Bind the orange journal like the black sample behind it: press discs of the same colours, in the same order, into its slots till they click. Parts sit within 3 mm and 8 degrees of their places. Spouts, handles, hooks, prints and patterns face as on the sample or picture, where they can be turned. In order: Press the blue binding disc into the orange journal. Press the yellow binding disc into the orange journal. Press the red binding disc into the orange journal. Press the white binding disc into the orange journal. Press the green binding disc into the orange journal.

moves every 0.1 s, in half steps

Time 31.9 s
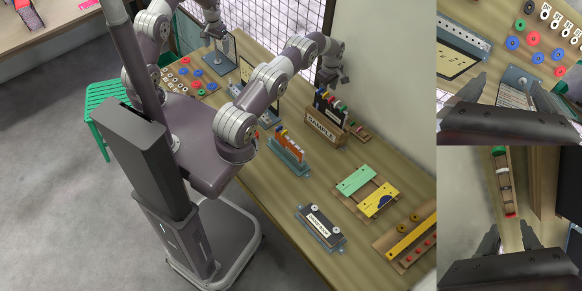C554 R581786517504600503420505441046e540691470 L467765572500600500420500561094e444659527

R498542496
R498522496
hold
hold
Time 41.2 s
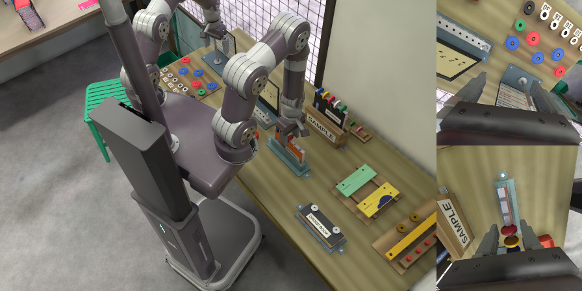C554 R535778454502600501418502443046e527651446 L467765572500600500420500561094e444660527

R504440501
R511416505
R527412517500500500500
R548418532501500498500
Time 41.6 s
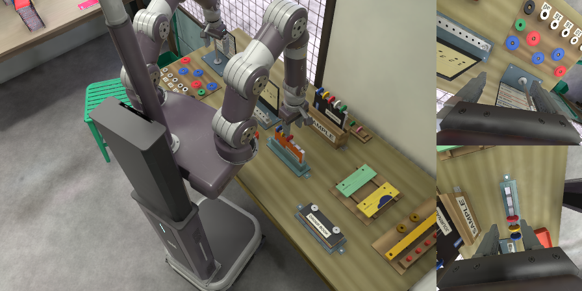C554 R538762456502600502418502443046e523638441 L467765572500600500420500561094e444660527

R570434543501498498500
R582448551502498497500
R589456554502498497500
R589462554502498497500
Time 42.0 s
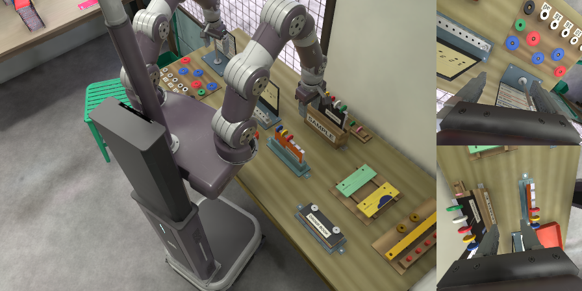C554 R554750466504600503419505442046e523635439 L467765572500600500420500561094e444660527

R589468554503500495500
R590474557503500495500
R591480558503500495500
R591486558503498495500
